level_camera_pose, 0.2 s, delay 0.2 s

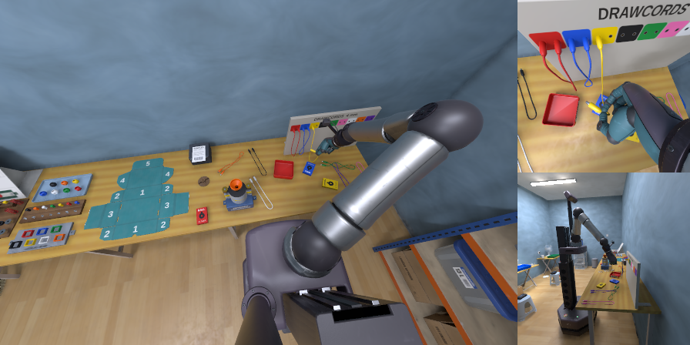R 295 714 539, -49 84 -22, 36 42 83, 0, tips 18 39 106, 19 51 108, 7 46 62, -10 44 55, -22 42 50. Base. Camera 901, 0 86 51, 100 0 0
R574678385451584478536542583000t500500500i500500500m500500500r500500500l500500500 B500500500

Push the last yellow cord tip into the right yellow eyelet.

R580670399438578505571553547000t502516490i503486490l500501500
